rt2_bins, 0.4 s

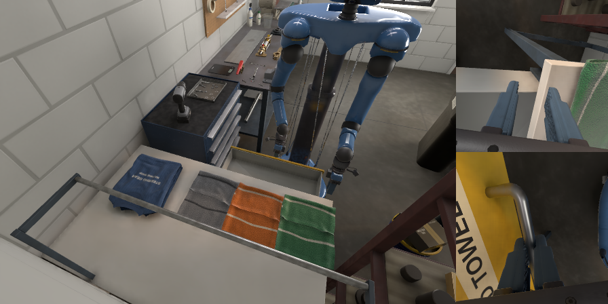R 284 -174 717, 49 0 -87, -87 0 -49, 12. L 513 159 861, 31 0 -95, 95 0 31, 35. Base. Camera 1331 -99 1902, -63 -25 -74, -36 93 -2

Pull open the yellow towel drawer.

0 120 128 128 128 131 128 254 128 128 128 128 128 128 161 128 128 128
